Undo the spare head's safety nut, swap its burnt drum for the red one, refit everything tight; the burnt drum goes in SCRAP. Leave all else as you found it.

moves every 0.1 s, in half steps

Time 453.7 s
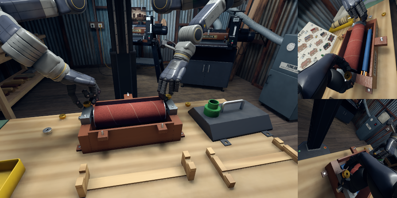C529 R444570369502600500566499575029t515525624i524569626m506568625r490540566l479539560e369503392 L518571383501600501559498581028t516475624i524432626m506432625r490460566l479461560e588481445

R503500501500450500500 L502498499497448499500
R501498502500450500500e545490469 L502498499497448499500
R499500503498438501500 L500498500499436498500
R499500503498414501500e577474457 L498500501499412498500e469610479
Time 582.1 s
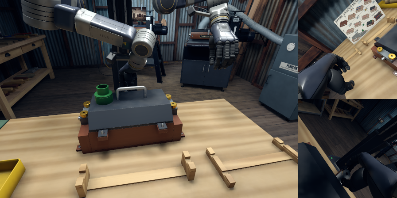C529 R477573398500600500455500589022t515528624i524564625m506565626r490543556l478542551e424498376 L560541390500600500495500600034t515477624i521429625m504429625r488428621l472426610e590474487

R497500503499608498500e403510498
R497502503499608498500
R499500503500608500500e392510514
R499500503500608500500e399498519
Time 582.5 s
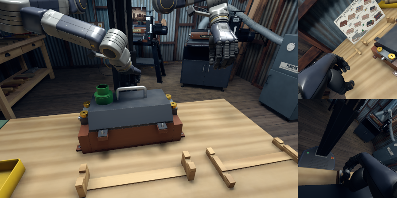C529 R477573398500600500535500594022t515527624i524564625m506565625r490543556l478542551e402500377 L560541390500600499495500600034t515477624i521429625m504429625r488428621l472426610e590474488

R499500503499608498500
R499500503499604498500e417474524
R499500503500586500500
R501500502500566500500
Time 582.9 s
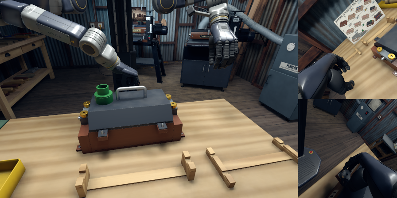C529 R477573398500600500587500548022t514528624i524563625m506565625r490543556l478542551e385495382 L560541390500600499495501600034t515477624i521429625m504429625r488428621l472426610e590474488

R501500502500556500500t504517495m499491496e501436497
R501500502499554498500
R499500503500546500500e532430492
R500500504500538500500e510480498
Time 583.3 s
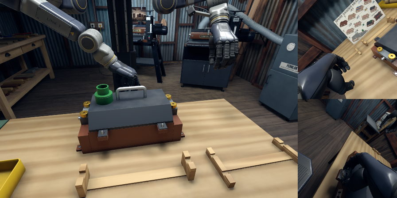C529 R477573398500600500599500514022t515527624i524564625m505564625r490543556l478542551e388480381 L560542390500600499495500600034t515477624i521429625m504429625r488428621l472426610e590474487

R500500504500538500500
R500500504502538499500
R499500503502538499500
R500500504500544500500
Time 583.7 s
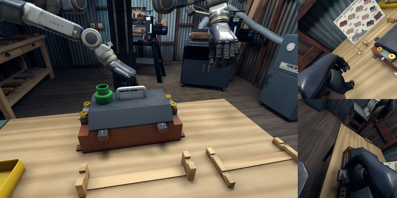C529 R477573398500600500599500485021t515527624i524563625m505565625r489543556l478542551e381492383 L560541390500600500495500600034t515477624i521429625m504429625r488428621l472426610e590474487

R500502504498568501500
R501500502498594501500e512656541
R501498502500608500500
R501500502500610500500e589628528
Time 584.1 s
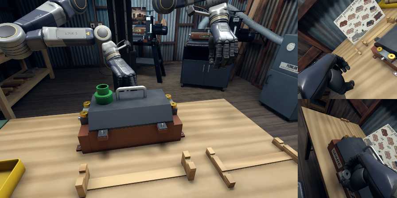C529 R478573398501600500567500425022t514527624i524563625m505565625r489543556l478542551e383522391 L560541390500600500495500600034t515477624i521429625m504429625r488428621l472426610e590474488

R501500502500600500500e603588515
R499500503501580502500t503513497i499494498m500494498
R499500503501516502500t501505499i500498499m500498499e522508499
R498500501501450502500t501499500i500501500m500501500
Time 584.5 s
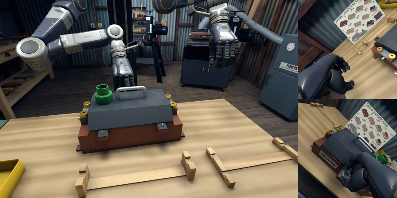C529 R478573398501600499540499408023t514526624i524564625m505565625r489543556l478542551e397534393 L560541390500600499495501600034t515477624i521429625m504429625r488428621l472426610e590474487

R496500502501412502500t501498500i500502500m500502500e411414479
R496502502501396502500t500497500i500504500m500504500
R496504502501392502500i500504500m500504500e433364473
R496502502503398501500t500498500
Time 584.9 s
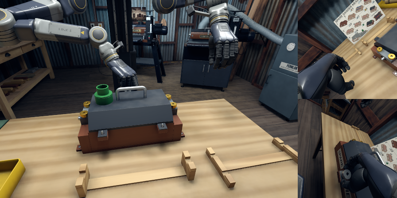C529 R477574398499600499593501462030t514523624i524568625m505569625r489543556l478542551e380511388 L560541390500600500495500600034t515477624i521429625m504429625r488428621l472426610e590474487

R497496499502426499500t500499500i500503500r500498503l501499503
R498494496501458497500t501500500m501501500r501497504l500499503
R497498499501472497500r500498506l501498506
R498500501502474499500l500499503e535430484
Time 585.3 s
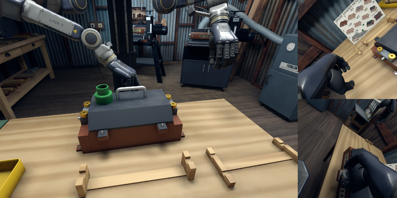C529 R477573398500600500600500495032t515523624i524570625m506570625r490540561l478540556e382489383 L560541390500600499495501600034t515477624i521429625m504429625r488428621l472426610e590474487

R498500501500476500500r500500503l500500503e550422484
R499498503500476500500r500500502l500500502e556420488
R498498501500474500500r500500502e548440494
R499500498499476498500r500500502
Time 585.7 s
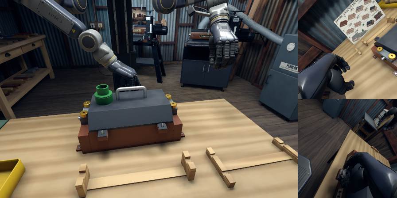C529 R477573397500600500599500514032t515523624i524570625m506570625r490540564l478540558e392473380 L560542390500600500495500600034t515477624i521429625m504429625r488428621l472426610e590474487

R500502500500470500500r500500502l501500501
R497500503500452500500l501500501e447610509
R495498504500440500500e457622513
R496498502500436500500
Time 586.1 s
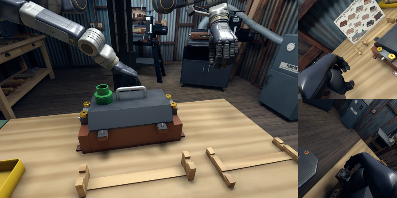C529 R477573398500600500587500549032t515523624i524570625m506570625r490540566l479540559e384492382 L560541390500600499495501600034t515477624i521429625m504429625r488428621l472426610e590474487

R500500500500420500500
R501500502500400500500e573534478
R502500504500392500500
R501498502500390500500e606504477
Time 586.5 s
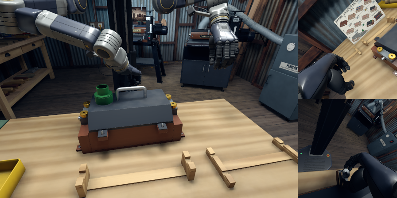C529 R478573397501600500531499595032t515523624i524570625m506570625r490540566l479540559e397501378 L560541390500600500495500600034t515477624i521429625m504429625r488428621l472426610e590474487

R497500503500390500500
R496500502498390501500e610486490
R496500502498390501500e610470496
R498500501498392501500t499502500i500497500m500497500e603466504
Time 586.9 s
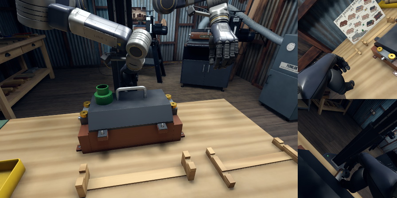C529 R478573398500600501451499587031t515524624i524570625m506570625r490540566l479540559e421498376 L560541390500600499495501600034t515477624i521429625m504429625r488428621l472426610e589474487

R498500501498392501500t499504500i500495500m500495500
R498500501500392500500m500495500e575480515
R498498501500402500500t500504500i499500500m500499500
R498498501498420501500t500504500m500501500
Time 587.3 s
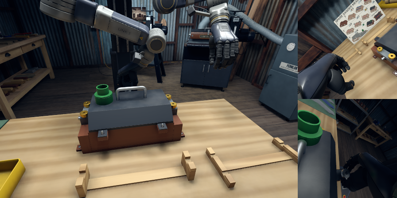C529 R478573398500600501404499528025t515528624i524569626m506567626r490540566l479540559e437493379 L560541390500600499495501600034t515477624i521429625m504429625r488428621l472426610e590474487

R498500501497480499500t500501499i499497499m500498499e512492503
R497500499499546498500t500507498i500493499m500494498r500500499l500500499
R496500500500588500500t501512497i499490498m500491497r500500497l500500497e457518488
R496500502500604500500t502511497i499492498
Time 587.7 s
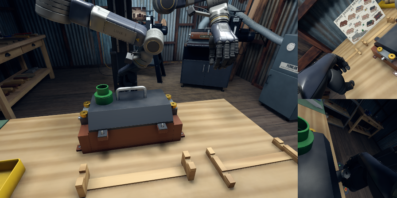C529 R478573398500600500421500562022t514529624i524566625m506566625r490540564l479540557e434494378 L560541390500600499495500600034t515477624i521429625m504429625r488428621l472426610e590474487

R498500501500608500500t502512497m500492497r500500497e424522488
R498500501499608498500t502514496i499493498m500492497r500500497l501501498e414514490
R496500502499608498500t502512496l501501498
R496498502501608497500t502514496r500500497l501501498e392512503
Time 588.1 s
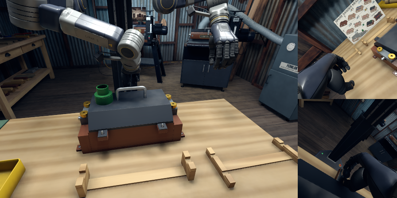C529 R478573397500600500492500600022t515529624i524566625m506565625r490540561l479540555e415498376 L560541390500600499495501600034t515477624i521429625m504429625r488428621l472426610e590474487

R496498502502608499500t502513497l500500498
R496500502500608500500t502510498i499495499m499494498r500501497l500500498e398498517
R497500503500608500500t502512497i499494499m499493498l500500498e402482522
R497498503499606498500t502511497m500494498r500501498l500501498
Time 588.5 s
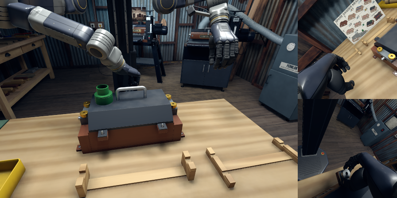C529 R477573397500600500568500574022t515528624i524566625m506565625r490541558l479541552e392497379 L560541390500600500495500600034t515477624i521429625m504429625r488428621l472426610e589474488

R497498503499588498500t502513497m500493498r500501498e446462518
R499500503500568500500t502515496i499493498m500492497
R499500503500558500500t503516496r500501499e505428498
R499500503500554500500t503513496i499494498m500493497r499502499
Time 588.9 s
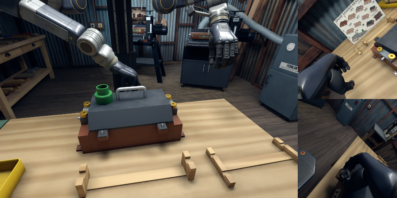C529 R477573398500600500596500530022t514529624i524566625m506565625r490542556l478542551e386485381 L560541390500600500495500600034t515477624i521429625m504429625r488428621l472426610e590474487

R499500503500542500500t502510498i499496499m500494498e562396492
R498500510502528499500t502512497i499494499e538446496
R498500510502522499500t502514496i499493498m500493497e467540504
R498498505500524500500t504513497i499495499e434588510
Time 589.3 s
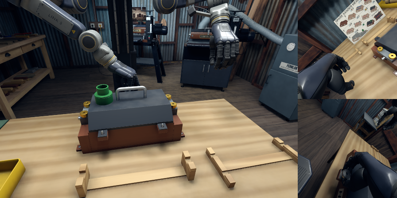C529 R477573398500600500600500508022t512528624i524565625m506565625r489543556l478542551e390476380 L561542390500600500495500600034t515477624i521429625m504429625r488428621l472426610e590473487

R497498503499526498500t505515496
R499498503499526498500t506516495i499494498m500491497
R499498503500524500500
R502498504500524500500t505515496
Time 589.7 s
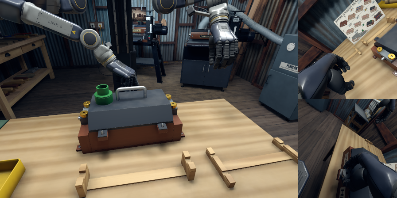C529 R477573398500600500599500490022t514529624i524566625m506566625r489543556l478542551e380491383 L560541390500600499495501600034t515477624i521429625m504429625r488428621l472426610e589473488

R502498504500526500500i498492498
R500500504501548502500
R501500506501580502500
R500498504500602500500
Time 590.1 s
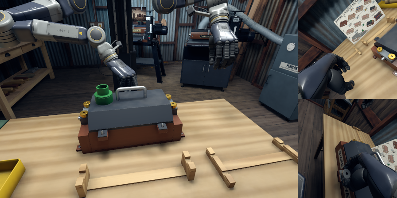C529 R477573398500600500585500447022t514529624i524566625m506565625r489543556l478542551e378512389 L560541390500600500495500600034t515477624i521429625m504429625r488428621l472426610e589473487

R502498504497610499500e577638534
R502498504498604501500
R502498504500594500500e602588526
R500500504501566502500
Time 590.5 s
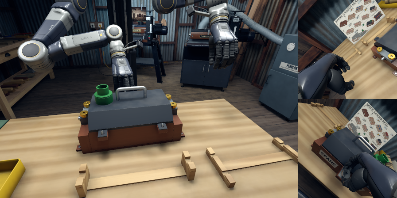C529 R477573398501600499529499404022t514529624i524565625m506565626r489543556l478542551e396537396 L560541390500600500495500600034t515477624i521429625m504429625r488428621l472426610e589473487

Ri499494499m499492497
R500498504501504502500t502507498i500497499m500496498
R499498503500496500500t500499500i500500499m501500500
Rt500498500i500501500m501501500
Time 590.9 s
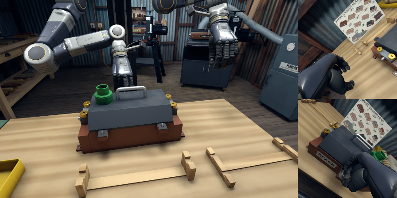C529 R477573398500600499525499403024t514527624i524566625m506566626r489543556l478542551e399539397 L560541390500600500495500600034t515477624i521429625m504429625r488428621l472426610e589473487

Rt500497500i500503500m500503500
Rt500497500i500504500m500504500
Ri500503500
Rm500503500
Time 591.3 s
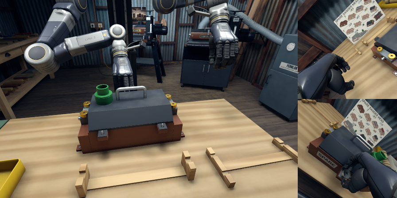C529 R478573398500600499525499403030t513524624i524570625m506568626r489543556l478542551e399539397 L560541390500600499495501600034t515477624i521429625m504429625r488428621l472426610e590473487

R496502502501478502500
R498502501501444502500m500503500
R497502499501416502500m501504500e412420474
R497502499501400502500
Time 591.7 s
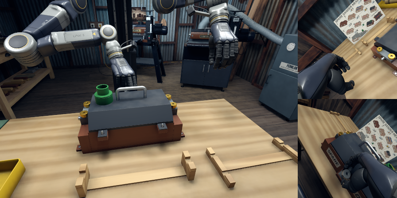C529 R477573398499600499566500425031t513524624i524570625m506569625r489543556l478542551e388530393 L560541390500600499495501600034t515477624i521429625m504429625r488428621l472426610e590473487

R496502502503394501500m501505501e420370468
R496502502503394501500m501504501
R496498502502408499500t501500500m500500501r500498504l500499503
R497496499501434497500m500498500e520372467
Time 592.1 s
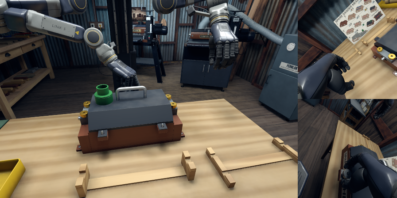C529 R477573398498600499599501487033t514524624i524570625m507573626r490542558l478541552e379501385 L560541390500600500495500600034t515477624i521429625m504429625r488428621l472426610e590474487

R499496498501452497500r500498507l501498506
R499496498499458498500r500500504e536418482
R498498496498458501500r500500504l500500503e520462491
R497500499500454500500l500500502e494528501
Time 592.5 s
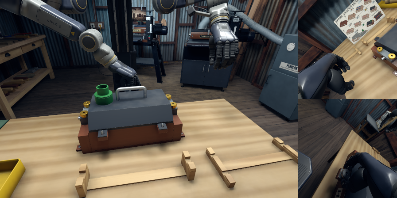C529 R477573397498600498598502520032t514524624i524570625m507571626r490541563l478540557e385484381 L560541390500600499495501600034t515477624i521429625m504429625r488428621l472426610e589473487

R499500503500448500500r500500502e478578510
R497498503500442500500r500500502e486598513
R497498503500438500500l501500501
R499500503500424500500r500499501
